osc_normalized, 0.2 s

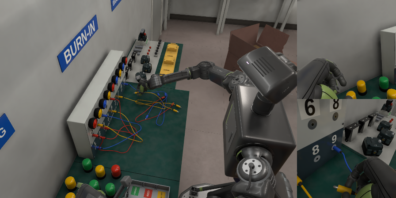R 587 -443 54, 43 16 -89, 33 -94 -1, 1, tips 17 35 106, 19 57 108, 6 45 63, -10 43 56, -22 42 51. L 563 302 239, 23 -51 -83, -95 8 -31, 10, tips 18 -30 106, 18 -65 108, 6 -44 74, -10 -40 67, -21 -39 59. Base. Camera 294 647 1030, 15 -73 -67, -98 -20 1

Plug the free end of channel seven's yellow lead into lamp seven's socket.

[-0.059, 0.057, 0.140, 0.058, -0.016, -0.051, 1.00, 0.001, 0.024, -0.011, 0.003, -0.018, -0.010, 0.000, 0.000, 0.000, 0.000, 0.000, 0.000, 0.000, 0.000, 0.000, 0.000, 0.000, 0.000, 0.000, 0.000, 0.000, 0.80, 0.000, 0.000, 0.000, 0.000, 0.000, 0.000, 0.000, 0.000, 0.000, 0.000, 0.000, 0.000, 0.000, 0.000, 0.000, 0.000, 0.000, 0.000]
